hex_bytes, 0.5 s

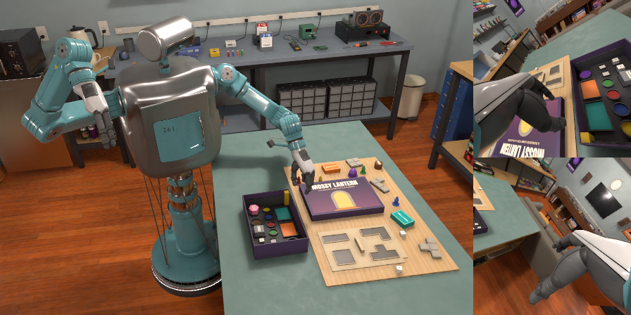R -377 483 871, 0 100 0, 44 0 -90, 96, tips 15 -12 123, 21 106 124, 4 106 125. L 178 844 1054, -10 99 -8, -57 0 82, 29, tips 15 -16 124, 15 -77 125, 6 -44 74. Base. Camera 958, -3 56 83, 100 6 0

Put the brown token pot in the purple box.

80080080080080080000080080080080080080080080080025380A75989B8F948FB2F800800800800800800800800800800800800
